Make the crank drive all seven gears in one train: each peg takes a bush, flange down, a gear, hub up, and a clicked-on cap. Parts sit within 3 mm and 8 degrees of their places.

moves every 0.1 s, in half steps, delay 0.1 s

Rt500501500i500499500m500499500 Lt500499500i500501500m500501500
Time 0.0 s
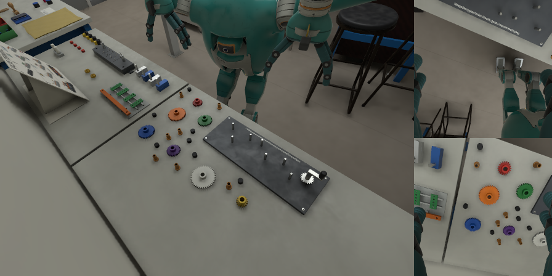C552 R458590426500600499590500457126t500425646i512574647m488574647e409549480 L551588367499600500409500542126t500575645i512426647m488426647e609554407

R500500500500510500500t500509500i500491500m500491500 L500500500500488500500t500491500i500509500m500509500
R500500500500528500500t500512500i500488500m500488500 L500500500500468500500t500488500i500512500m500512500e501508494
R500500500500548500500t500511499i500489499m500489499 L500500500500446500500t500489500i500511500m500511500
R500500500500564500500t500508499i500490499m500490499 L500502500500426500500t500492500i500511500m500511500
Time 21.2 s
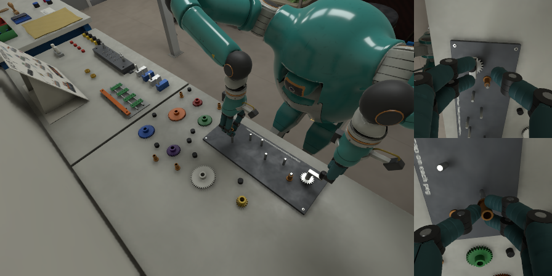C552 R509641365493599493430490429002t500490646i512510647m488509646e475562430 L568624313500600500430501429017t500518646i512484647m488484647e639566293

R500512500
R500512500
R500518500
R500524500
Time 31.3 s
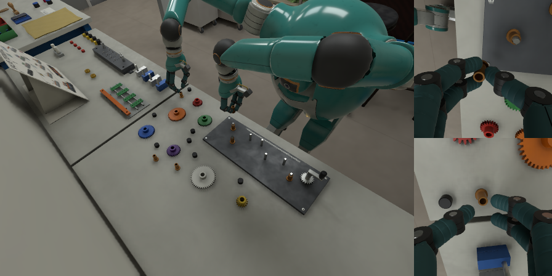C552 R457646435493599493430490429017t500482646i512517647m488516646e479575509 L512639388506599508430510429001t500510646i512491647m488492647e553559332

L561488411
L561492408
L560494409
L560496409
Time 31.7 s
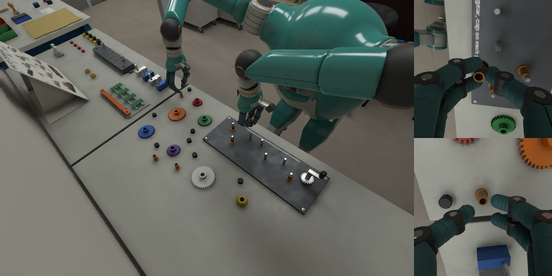C552 R457646435493599493430490429017t500482646i512517647m488516646e479575509 L526637368506599508430510429001t500510646i512491647m488492647e570556316

L561498408e592504448
L561500411e594504456
L558502413
L548504429
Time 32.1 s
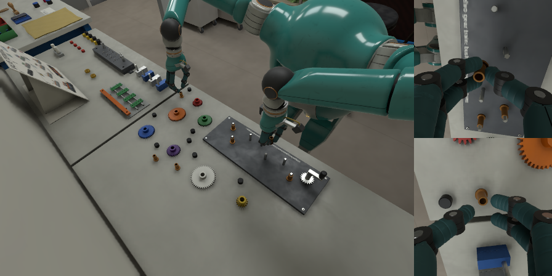C552 R457646435493599493430490429017t500482646i512517647m488516646e479575509 L539637348507599508430510429001t500510646i512491647m488492647e591557303

L533506452
L518506472
L507504489
L502502499499500498500
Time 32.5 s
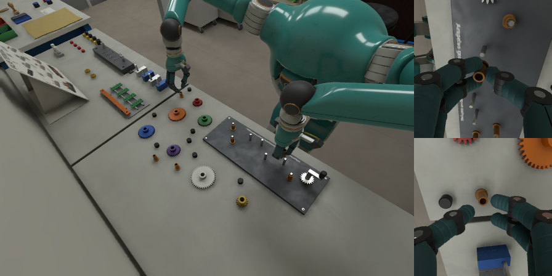C552 R457646435493599493430490429017t500482646i512517647m488516646e479575509 L546638338507599508430510429001t500510646i512491647m488492647e604561299

L500500500
hold
R502508499 L503502497496500498500
R504524499 L511510491492500496500
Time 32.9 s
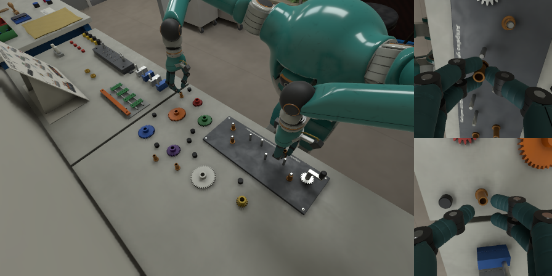C552 R457646434493599493430490429017t500482646i512517647m488516646e479575509 L546638338507599507430510429001t500510646i512491647m488492647e603561299

R504532499 L514514491493500495500
R502528499 L507514496
R500522500 L500512500
R498516501498500501500 L497510500
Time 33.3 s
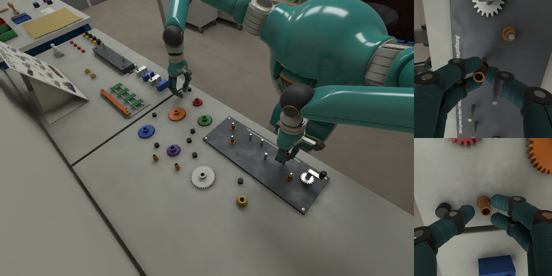C552 R457653434493599493430490429017t500482646i512517647m488516646e478576508 L548641337510599503430510429001t500510646i512491647m488492647e602561298

R500510500 L500514500
L500520500
L502528499
L502530499
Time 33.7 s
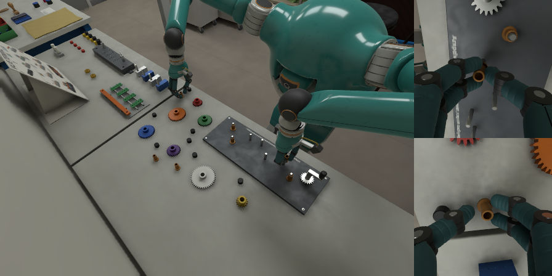C552 R457654434492599493430489429017t500482646i512517647m488516646e478576508 L548645337510599503430509429000t500509646i512491647m488493647e601562298

L502526499
L502522499e493502501
L502514499
hold
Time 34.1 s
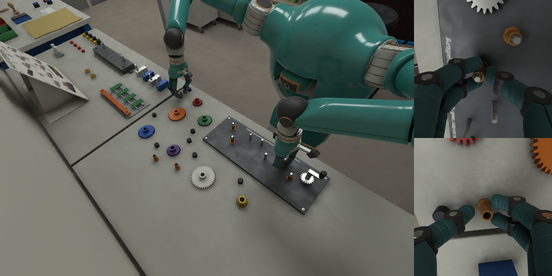C552 R457654434492599493430489429017t500482646i512517647m488516646e478576508 L547650337510599503431509429000t500509646i512491647m488493647e599564298

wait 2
Rt500506500i500494500m500496501 Lt500497499i500502499m500502499
Rm500496501 Lt500504499i500496499m500495499
Rt500506500i500494500m500495500 Lt500511500i500490500m500489500
Rt500506500i500494500m500493500 Lt500513500i500488500m500487500
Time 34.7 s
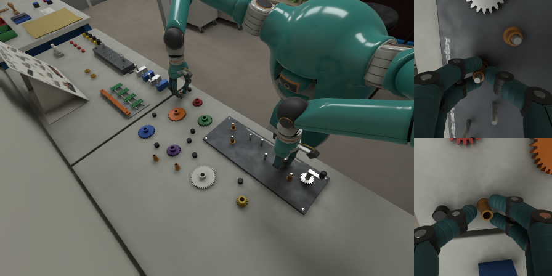C552 R457654434492599492430489429010t500486646i512513647m488514647e478576508 L547650337510599503431509429002t500510646i512490647m488492647e599564298

Rt500506500i500494500m500494500 Li500490500m500488500
Rt500501499i500498499m500498499 Li500495500m500494500
Rt500504498i500497498m500497498 Lm500498500
Ri500498498
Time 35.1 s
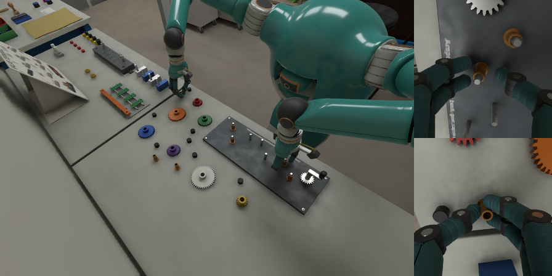C552 R457654434492599493430489429003t500490646i512508648m488510648e478576508 L548650337510599503431509429027t500522646i512479647m488478647e599564298

R500492500t500505498i500497499m500496498 L500490500
R502478499 L500474500
R516464484 L497458487
R539454463 L487446462498500501500
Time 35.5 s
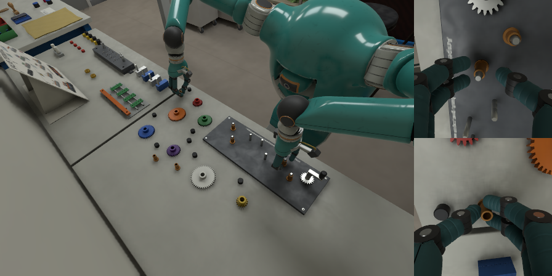C552 R457652434492599493430489429002t500490646i512508647m488510647e478576509 L548648337510599503431509429028t500523646i512479647m488478647e600563298

R558454442e478476458 L485450435
R568464431 L495470409500500503500
R574472426 L510486393
R575482428 L530492392500500503500
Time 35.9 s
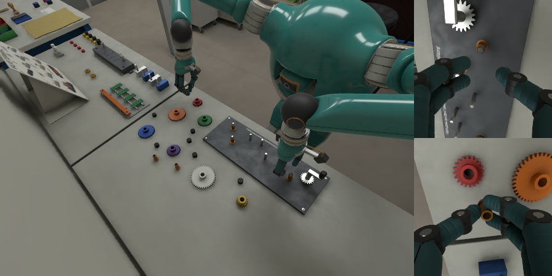C552 R468643423492599492430489429002t500490646i512508647m488510647e474572500 L546638324508600503430508429028t500523646i512479647m488478647e608562297

R574486426 L547494399e574516496
R575488425e478468399 L559498408500500503500e578516500
R577490424e486466392 L569502414e583522504
R575492425e494472389 L583506424500500503500e587526511
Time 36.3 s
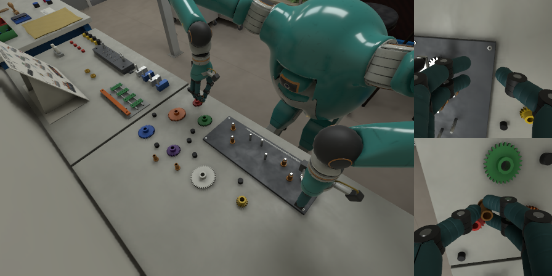C552 R485639406492599492430489429002t500490646i512508647m488510647e468566480 L555637301506600504430507429028t500523646i512479647m488478647e624567296

R575494425e502478387 L589510442
R575494425e511480387 L592512458497500503500
R574496426e520482390 L583516475498500501500
R575500425e527486392 L560516492
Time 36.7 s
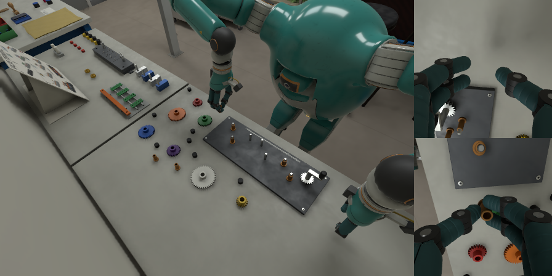C552 R502638389492599492430489429002t500490646i512508647m488510647e469560455 L574639288504600504430506429028t500523646i512479647m488478647e644573299

R575502425e536490393 L533512502500500500500
R571504429e541494402 L513506503
R558506442
R539508460
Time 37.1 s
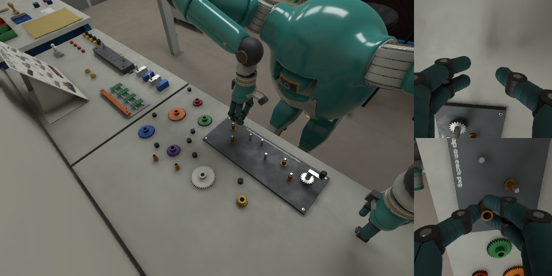C552 R518638373492599492430489429002t500490646i512508647m488510647e476558431 L583641287504600504430505429028t500523646i512479647m488478647e653576302

R521506478
R508502491
hold
hold
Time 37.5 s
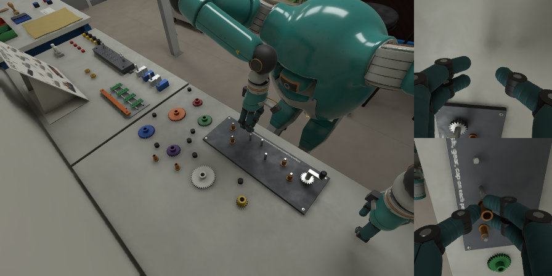C552 R524639367492599492430489429002t500490646i512508647m488510647e480558423 L583641287504600504430505429028t500523646i512479647m488478647e653576302

hold
R505508496
R508518491
R506518492
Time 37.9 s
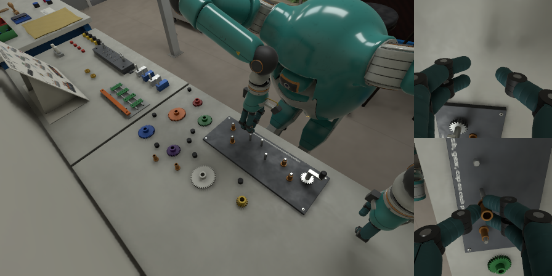C552 R525640366493599492430489429002t500490646i512508647m488510647e480559423 L583641287504600504430505429028t500523646i512479647m488478647e653576302

R502512496
R500510500
R500512500
R500518500
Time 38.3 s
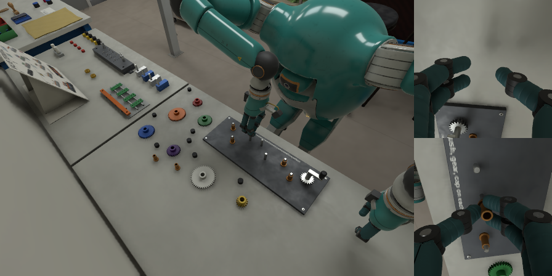C552 R525643365493599492430489429002t500490646i512508647m488510647e481560420 L583641287504600504430505429028t500523646i512479647m488478647e653576302

R500524500
R500528500
R500528500
R500522500e502506493
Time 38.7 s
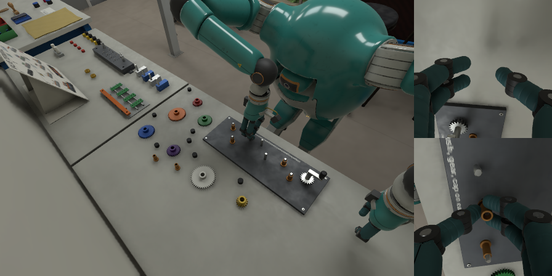C552 R525649366493599492430489429002t500490646i512508647m488510647e480564419 L583641287504600504430505429028t500523646i512479647m488478647e653576302

R500516500
hold
hold
R500500500
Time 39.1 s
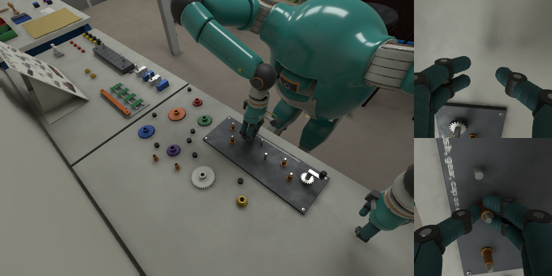C552 R525652366493599492430489429002t500490646i512508647m488510647e480564418 L583641287504600504430505429028t500523646i512479647m488478647e653576302

hold
Ri500497499
Rt500501499i500500499m500499499
Rt500496500i500505500m500503500
Rt500493500i500508500m500506500
Rt500493500i500508500m500506500
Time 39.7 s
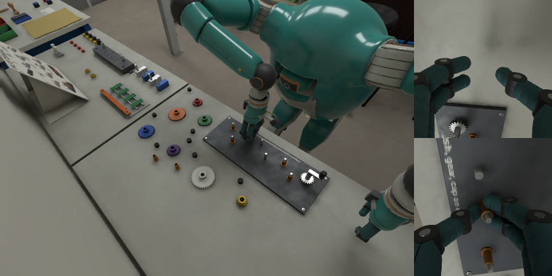C552 R525652366493599492430489429004t500489645i512509646m488511646e480564418 L583641287504600504430505429028t500523646i512479647m488478647e653576302

hold
Ri500502500
hold
R500498500
R500484500
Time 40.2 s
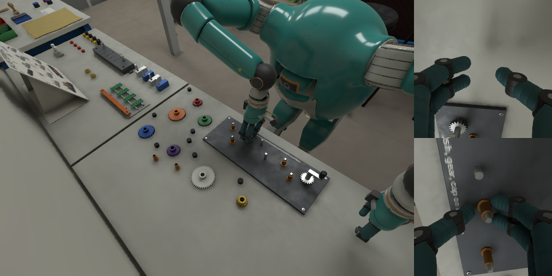C552 R525652366493599492430489429017t500482645i512517647m488516646e480564418 L583641287504600504430505429028t500523646i512479647m488478647e653576302

R497470500
R482454497
R461448493
R431460489502500499500
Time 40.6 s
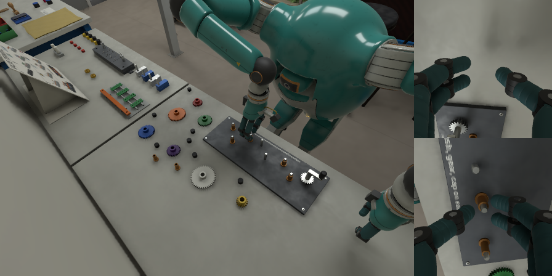C552 R523645365492599492430489429017t500482645i512517647m488517647e480562421 L583641287504600504430505429028t500523646i512479647m488478647e653576302

R408482486e473506543
R396494484e475510539
R396496484
R398498483
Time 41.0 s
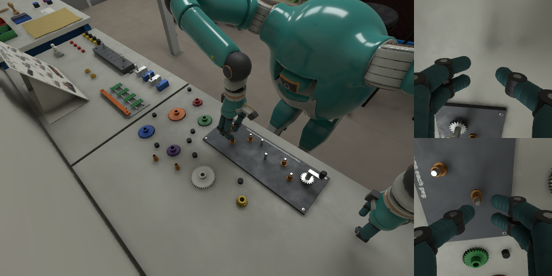C552 R505640363493600493430490429017t500482645i512517647m488517647e474562430 L583641287504600504430505429028t500523646i512479647m488478647e653576302

R396500484
R396502484
R398502483498500501500e491516508
R398504483e494514502
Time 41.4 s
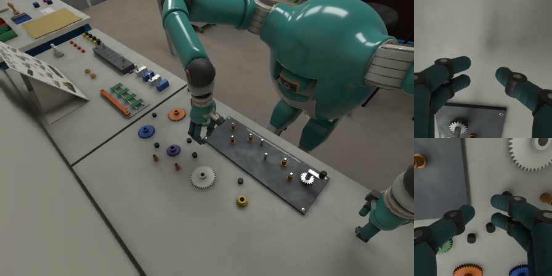C552 R482640359493600493430490429017t500482645i512517647m488517647e470568434 L583641287504600504430505429028t500523646i512479647m488478647e653576302

R398506483
R399510485
R399514485
R404518484
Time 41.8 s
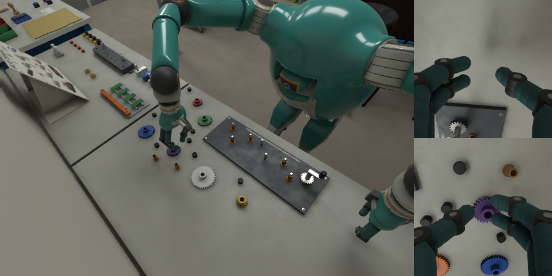C552 R459641356493600493430490429017t500482645i512517647m488517647e469573433 L583641287504600504430505429028t500523646i512479647m488478647e653576302

R413522486
R437524490
R466522494
R486512496
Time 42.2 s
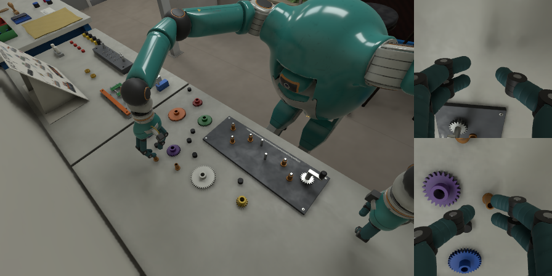C552 R441646353493600493430491429017t500482645i512517647m488517647e469580427 L583641287504600504430505429028t500523646i512479647m488478647e653576302

hold
R500500500
hold
R500504500
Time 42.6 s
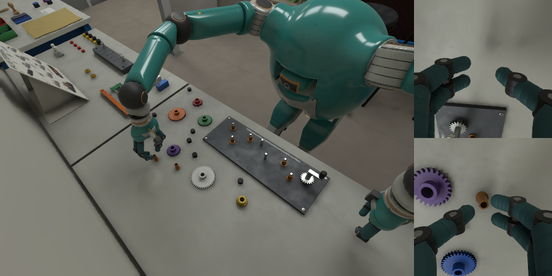C552 R439647353493599493430490429017t500482645i512517647m488517647e469582426 L583641287504600504430505429028t500523646i512479647m488478647e653576302

R500522500e500504500
R500538500e499514498
R500534500e499514498
R500518500
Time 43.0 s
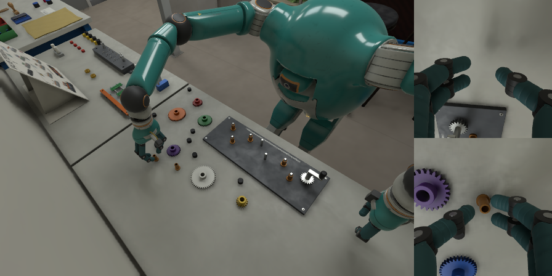C552 R439652353493599493430490429017t500482645i512517647m488517647e469583426 L583641287504600504430505429028t500523646i512479647m488478647e653576302

R501506502
hold
hold
hold
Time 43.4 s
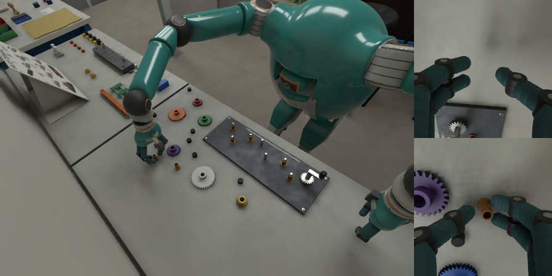C552 R439654353493599493430490429017t500482645i512517647m488517647e469584426 L583641287504600504430505429028t500523646i512479647m488478647e653576302

Rt500505500i500495500m500495500
hold
Rt500505500i500495500m500495500
Rt500505500i500495500m500495500
Rt500505500i500495500m500495500
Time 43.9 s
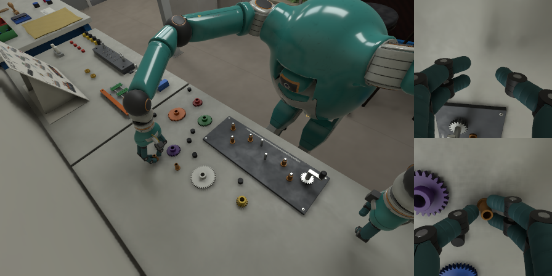C552 R439654353493599493430490429007t500487645i512512647m488512647e469584426 L583641287504600504430505429028t500523646i512479647m488478647e653576302

Rt500505500i500495500m500495500
Rt500499500i500500499m500494500
Rt500503499i500497499m500498499
Rt500504498i500497498m500498498
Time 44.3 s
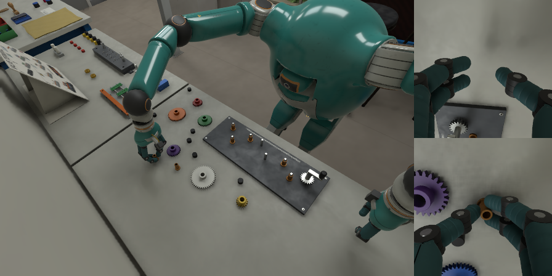C552 R439654353493599493430490429003t500489646i512510647m488508647e469584426 L583641287504600504430505429028t500523646i512479647m488478647e653576302

Rt500506498i500496499m500498498
R502494499
R503478500
R521462501
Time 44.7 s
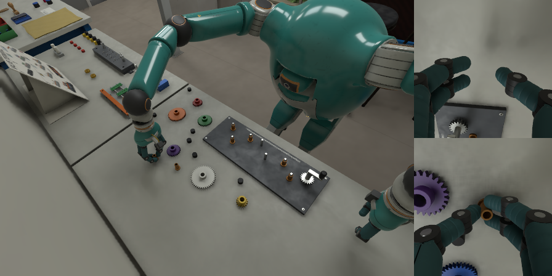C552 R439653353493599493430490429001t500490646i512509647m488508647e469584426 L583641287504600504430505429028t500523646i512479647m488478647e653576302

R551452505
R577454509
R596464509e502454524
R601474510e506458516
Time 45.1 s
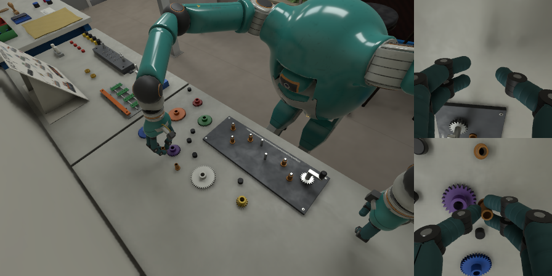C552 R455643354492599492430489429001t500490646i512509647m488508647e469574432 L583641287504600504430505429028t500523646i512479647m488478647e653576302

R603480508e508466509
R606486509e510470502
R604488510
R606490509
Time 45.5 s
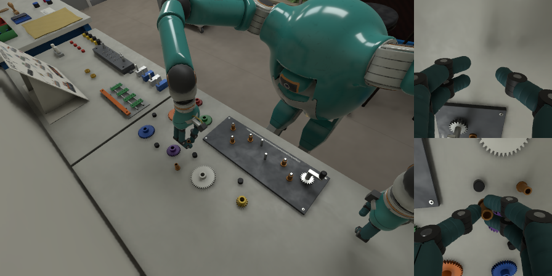C552 R475640356492599492430489429001t500490646i512509647m488508647e470569433 L583641287504600504430505429028t500523646i512479647m488478647e653576302

R606494509
R606494509
R606494509e525476471
R606498509e530472467
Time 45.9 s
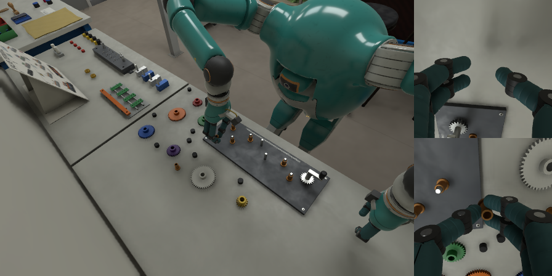C552 R498638358492599492430489429001t500490646i512509647m488508647e473564430 L583641287504600504430505429028t500523646i512479647m488478647e653576302

R604500510
R603500508
R600504508
R582506508
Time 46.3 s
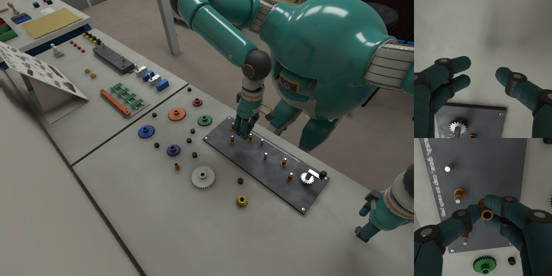C552 R524638360493599492430489429001t500490646i512509647m488508647e483559419 L583641287504600504430505429028t500523646i512479647m488478647e652576302

R556508505
R530506501
R511502501
hold
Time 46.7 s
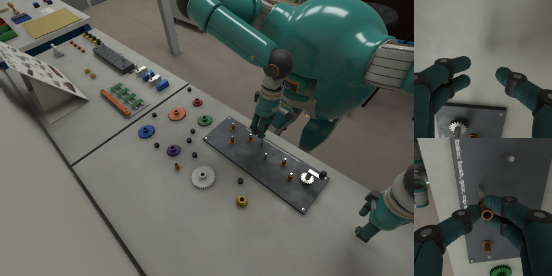C552 R532639360493599492430489429001t500490646i512509647m488508647e486558415 L583641287504600504430505429028t500523646i512479647m488478647e653576302

hold
hold
R505508493503500497500
R508514488503500495500
R506516492502500496500
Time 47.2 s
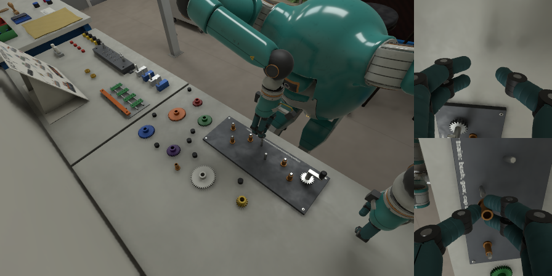C552 R533640360494600493430491429001t500490646i512509647m488508647e486560413 L583641287504600504430505429028t500523646i512479647m488478647e653576302

R503514497
R500512500
R500512500
R500518500e502502496
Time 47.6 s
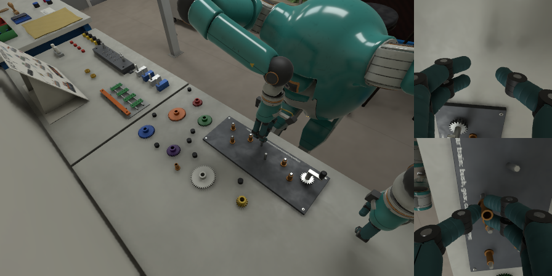C552 R534643359496600494430492429001t500490646i512509647m488508647e486562412 L583641287504600504430505429028t500523646i512479647m488478647e653576302

R500522500
R500526500
R500528500
R500524500
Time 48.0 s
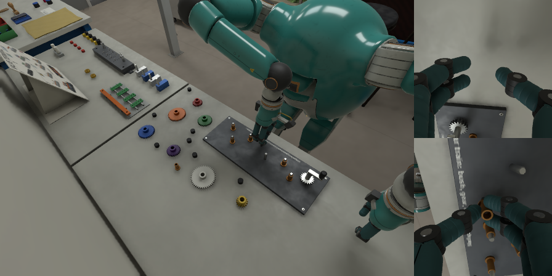C552 R534647359495600494430492429001t500490646i512509647m488508647e487563411 L583641287504600504430505429028t500523646i512479647m488478647e653576302

R500516500
R500508500
hold
hold
